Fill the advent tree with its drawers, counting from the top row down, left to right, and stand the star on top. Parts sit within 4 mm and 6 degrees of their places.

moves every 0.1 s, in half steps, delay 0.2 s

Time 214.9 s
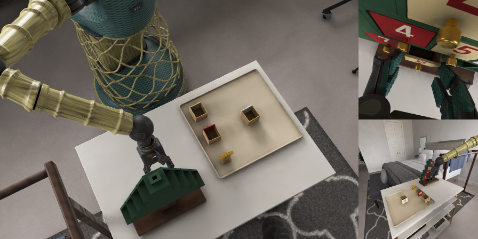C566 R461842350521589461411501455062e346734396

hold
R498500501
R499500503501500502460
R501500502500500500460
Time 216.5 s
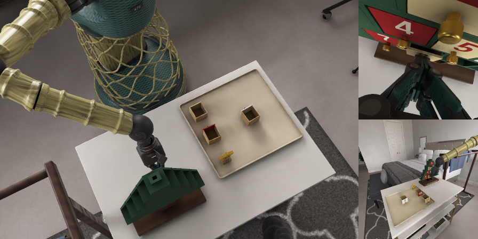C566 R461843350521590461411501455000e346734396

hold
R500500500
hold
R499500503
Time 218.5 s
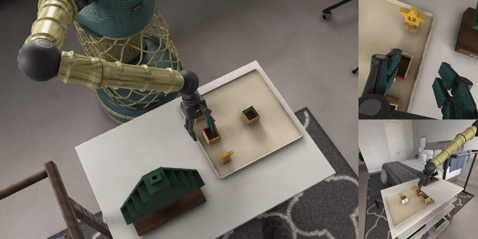C566 R501845394521590461412500453066e389726398

R584504568e592504524
R584506568e591508527
R585506565501498497500e587510529
R582506564e584512530
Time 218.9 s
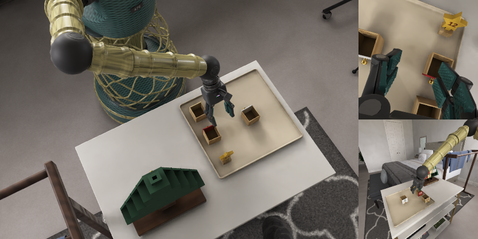C566 R520847409521589461412500453066e410727403

R573508558500498500500e575514530
R559512549e564516527
R543514534
R528514520
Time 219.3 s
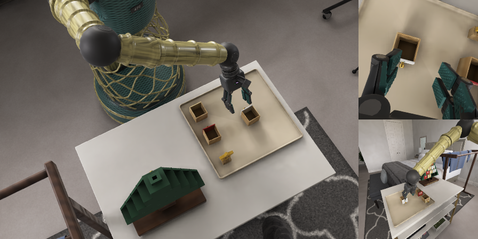C566 R536849422521590461412500452066e429729410

R512510510
hold
hold
hold
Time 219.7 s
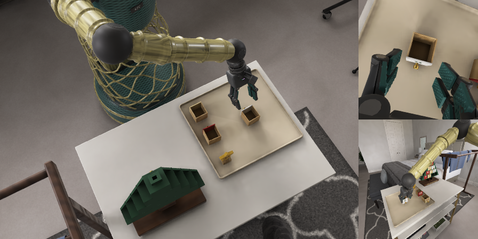C566 R542851426522590461412500452066e437732413

R501514497500498500500
R504528494
R504538494501498502500e512528492
R503542496e511530490
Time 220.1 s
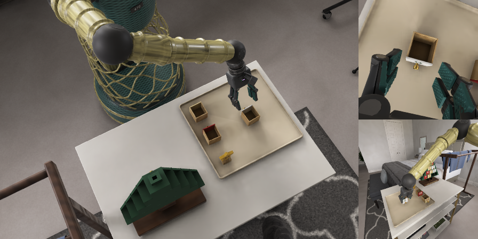C566 R542853426522590461413500451066e437732413

R499538498
R500530500
R500516500
hold
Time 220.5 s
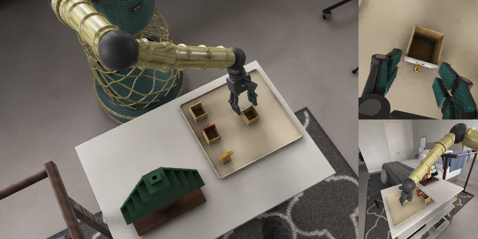C566 R542862425522590462413500450066e440738412

hold
R500498500500500500483
hold
hold
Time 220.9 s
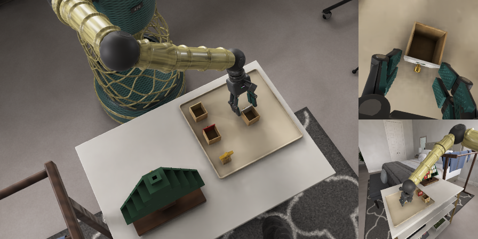C566 R542863425522590462413500450066e441739412

hold
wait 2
R500486500
R498468501
R495442498e473468500
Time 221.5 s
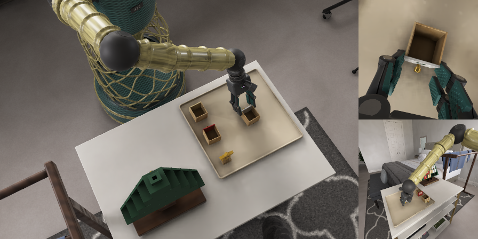C566 R542863425522590462413500450053e441739412

R485422492e458458496
R463424478e438454488
R442438464e422458482
R424466453e414470475
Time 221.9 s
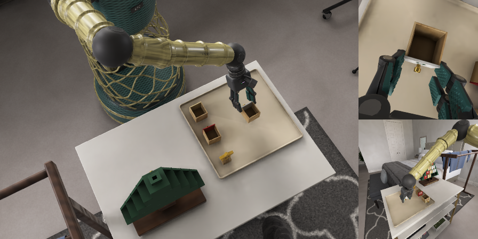C566 R541852424522590462413500450053e435732411

R415486448e413482471
R412496447500502500500e412488469
R411498445e411492472
R411498445e411494477
